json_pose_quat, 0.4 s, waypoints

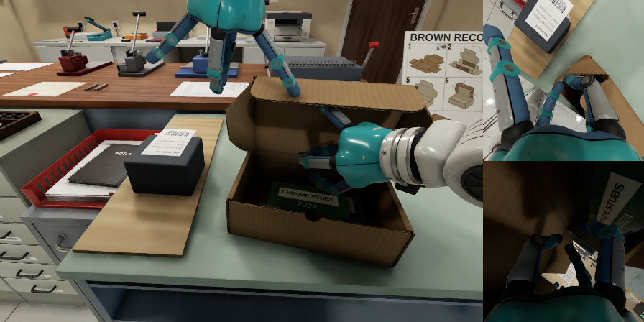R 496 11 856, 58 68 -44, -77 64 0, 10, tips 0 -11 123, 38 0 122, 0 12 123, -94 0 109. L 457 147 970, 22 25 -94, 96 10 25, 3, tips 0 8 123, 93 0 111, 0 -8 123, -100 0 105. Base. Head 17 33. Camera 162 26 1050, 80 24 -55, 29 -96 0
{"right": {"position": [0.496, 0.011, 0.856], "rotation": [0.478, -0.360, 0.770, 0.221], "gripper": 0.010, "thumb": [0.000, -0.011, 0.123], "index": [0.038, 0.000, 0.122], "middle": [0.000, 0.012, 0.123], "ring": [-0.094, 0.000, 0.109]}, "left": {"position": [0.457, 0.147, 0.970], "rotation": [0.001, -0.651, -0.740, -0.167], "gripper": 0.003, "thumb": [0.000, 0.008, 0.123], "index": [0.093, 0.000, 0.111], "middle": [0.000, -0.008, 0.123], "ring": [-0.100, 0.000, 0.105]}, "base": [0.000, 0.000, 0.000], "head": [0.297, 0.581]}

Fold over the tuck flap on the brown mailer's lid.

{"right": {"position": [0.496, 0.011, 0.855], "rotation": [0.475, -0.358, 0.773, 0.222], "thumb": [0.000, -0.012, 0.123], "index": [0.040, 0.000, 0.123], "ring": [-0.095, 0.000, 0.109]}, "left": {"position": [0.455, 0.148, 0.965], "rotation": [0.008, -0.655, -0.736, -0.170], "index": [0.096, 0.000, 0.109], "ring": [-0.094, 0.000, 0.110]}}
